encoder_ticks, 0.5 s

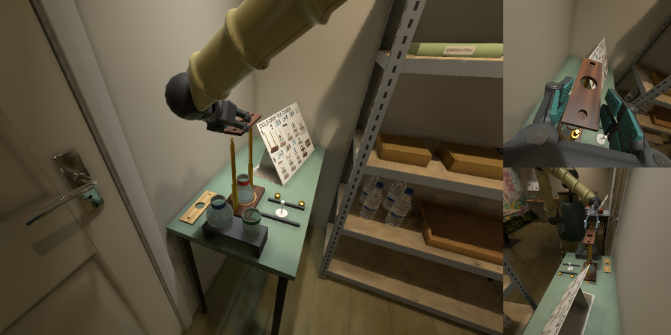R joints 156 5 45 113 88 67 116, 729 12 1057, 78 -37 -51, -42 -91 1, 57. Torso joints 405. Head -3 33. Camera 139 -5 1274, 84 -4 -54, -5 -100 0
3824,2104,2563,3328,3047,2807,3372,57,405,2014,2423

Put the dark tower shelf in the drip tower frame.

3826,2094,2572,3353,3049,2812,3414,47,405,2015,2423
